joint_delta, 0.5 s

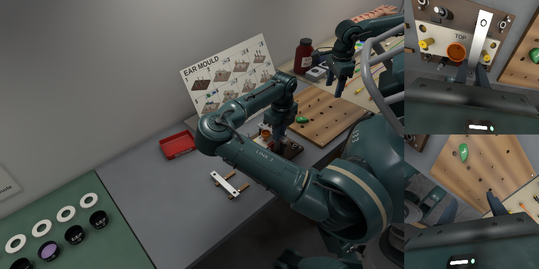R joints 143 54 -122 121 -59 88 1, 352 -228 144, 1 0 -100, 83 -56 1, 66. L joints 111 25 -96 112 109 -84 85, 364 40 76, -1 -2 -100, 0 -100 2, 19. Torso joints 303. Base. Camera -76 621 751, 63 -39 -67, -60 -79 -10

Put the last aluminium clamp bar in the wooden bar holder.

R499501499501498499500500 L540627521554541447439481 T501 B500500500
